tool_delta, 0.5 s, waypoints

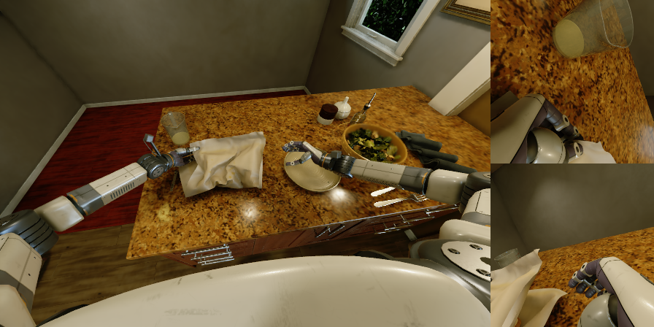R 182 548 455, -88 47 1, -10 -22 97, 61, tips 15 9 125, 21 85 125, 4 85 125, -12 85 122, -28 87 109. L -227 565 512, 83 14 54, 46 -71 -53, 0, tips 14 -41 125, 20 -51 126, 5 -48 126, -12 -47 122, -28 -90 109. Base. Head -9 53. Camera 1597, 0 80 60, 100 0 0

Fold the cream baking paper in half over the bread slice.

R502464520505484461499t500499500i500500500m500500500r500500500l500500500 L500499500t503481492i499512495m500506497r500500500l500500500 B500500500 E499500
